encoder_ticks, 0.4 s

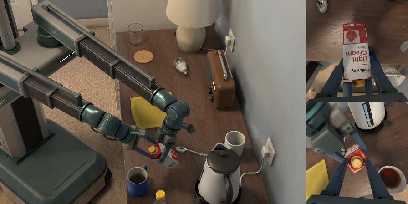R joints -5 104 116 31 -66 164, 757 9 936, 37 51 -78, 33 -85 -40, 44. L joints -6 178 188 14 -98 -118, 772 33 894, -17 -23 -96, 81 -58 -1, 54. Torso joints 634. Camera 1425 -798 2302, -44 53 -73, 77 63 0
1987,104,116,2402,1302,3918,44,1977,178,188,2210,929,700,54,634

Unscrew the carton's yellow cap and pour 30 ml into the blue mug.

1987,103,116,2403,1302,3919,7,1977,178,188,2208,930,700,52,634
